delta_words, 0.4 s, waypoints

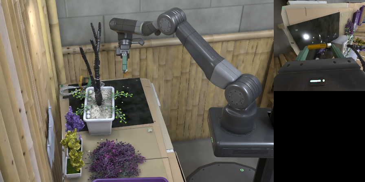R -64 1080 1653, -1 71 -71, 1 -71 -71, 79. Base. Camera 1906, 0 59 81, 100 0 0

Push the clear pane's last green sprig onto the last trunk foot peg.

R left 4 down 8 near 2 ccw 28 tipleft 24 close 3 B500500500
